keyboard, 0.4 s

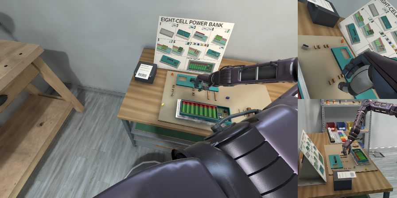R 265 530 419, 0 100 -1, -28 1 96, 16, tips 13 25 105, 20 53 105, 5 53 105, -8 33 55, -18 32 50. Base. Camera 611, 0 84 55, 100 0 0

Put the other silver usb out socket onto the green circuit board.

> a86 f3 s1 q15
